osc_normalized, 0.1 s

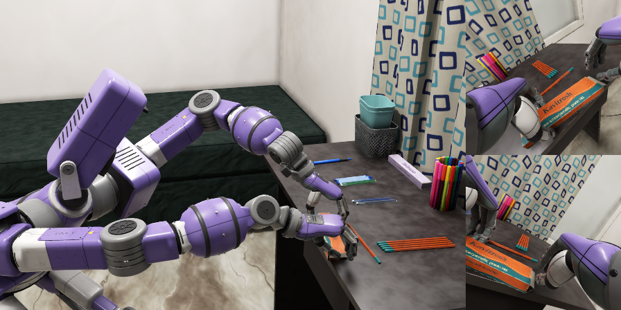R 756 274 36, 38 32 -87, 75 45 49, 11, tips 16 34 124, 21 60 125, 4 60 125, -12 60 122. L 666 392 16, 11 -14 -98, -89 -46 -4, 41, tips 15 -16 124, 21 -73 125, 4 -71 125, -12 -68 121. Camera 1115 -699 729, -51 76 -41, 83 55 -1

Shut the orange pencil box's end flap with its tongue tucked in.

[-0.007, 0.008, -0.002, 0.000, 0.000, 0.000, 0.78, 0.000, 0.000, 0.000, 0.000, 0.000, 0.000, 0.000, 0.000, 0.000, 0.000, 0.000, 0.000, 0.000, 0.000, 0.000, 0.000, 0.000, 0.000, 0.47, 0.000, 0.000, 0.000, 0.000, 0.000, 0.000, 0.000, 0.000, 0.000, 0.000, 0.000, 0.000]
